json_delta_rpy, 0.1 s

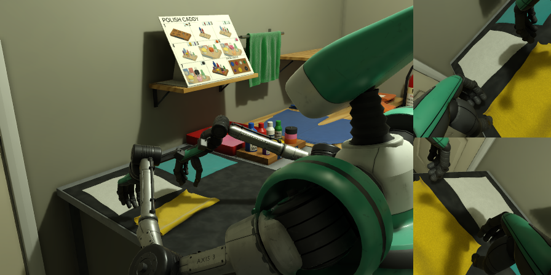R 679 -91 857, 3 0 -100, 93 38 2, 32, tips 15 23 124, 21 70 125, 4 70 125, -13 71 122, -27 73 110. L 666 109 855, 3 -1 -100, -97 25 -3, 32, tips 15 -23 124, 21 -71 125, 4 -70 125, -13 -71 121, -28 -73 109. Base. Camera -153 670 1365, 67 -68 -30, -72 -69 -3

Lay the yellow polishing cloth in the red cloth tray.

{"right": {"position": {"x": -9.7, "y": -0.6, "z": 0.0}, "rotation": {"roll": 0.0, "pitch": -1.3, "yaw": 0.4}, "grip": 0.34}, "left": {"position": {"x": -9.7, "y": -1.6, "z": -0.3}, "rotation": {"roll": 0.4, "pitch": -1.0, "yaw": 0.0}}}
